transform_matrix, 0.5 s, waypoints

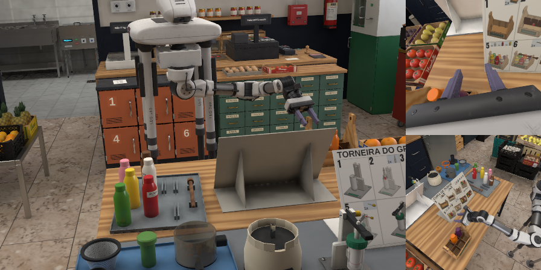R 732 440 209, 83 16 -54, 18 -98 0, 48. Base. Camera 2371 -331 776, -93 18 -33, 21 98 -4
matrix: 0.529 0.183 0.829 0.732 0.095 -0.983 0.156 0.440 0.843 -0.004 -0.538 0.209; gripper: 0.048
base: 0.000 0.000 0.000

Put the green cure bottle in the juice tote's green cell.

matrix: 0.536 0.188 0.823 0.764 0.104 -0.982 0.156 0.310 0.838 0.002 -0.546 0.213
base: -0.001 0.000 0.000
